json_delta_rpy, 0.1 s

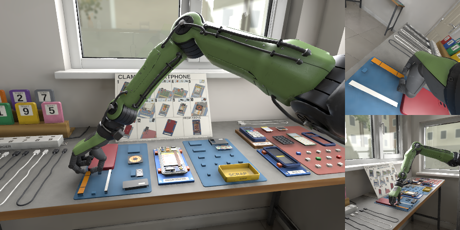R 543 -462 4, 4 0 -100, 100 -2 4, 2, tips 18 33 106, 19 58 108, 7 44 67, -10 40 59. Base. Camera 383 94 375, -16 -93 -32, -99 17 2

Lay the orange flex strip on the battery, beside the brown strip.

{"arm": {"position": {"x": 0.0, "y": 0.0, "z": 4.0}, "grip": 0.00}}
